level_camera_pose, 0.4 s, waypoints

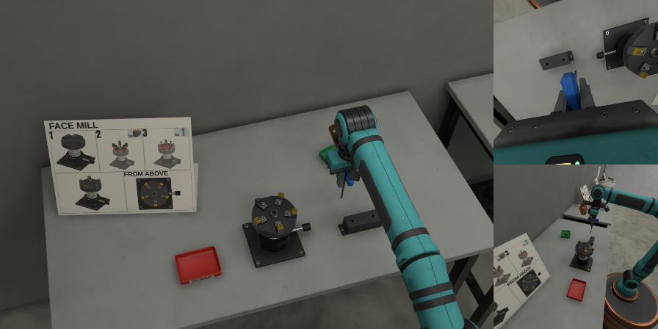R 242 1270 954, -1 100 -1, -97 -1 -24, 15. Camera 2374, -1 78 62, 100 2 0
R561817489499600499403499476015

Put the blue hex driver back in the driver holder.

R577827490500600500425500566000
